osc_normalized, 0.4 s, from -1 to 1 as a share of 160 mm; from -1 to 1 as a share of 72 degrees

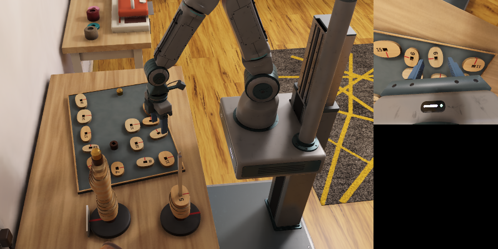R 414 20 59, 0 0 -100, -43 90 0, 61. Base. Camera 438 1070 1014, -9 -73 -67, -99 11 1

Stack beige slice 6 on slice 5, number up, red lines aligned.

[0.004, 0.004, -0.171, 0.000, 0.000, 0.000, -0.11, 0.000, 0.000, 0.000]
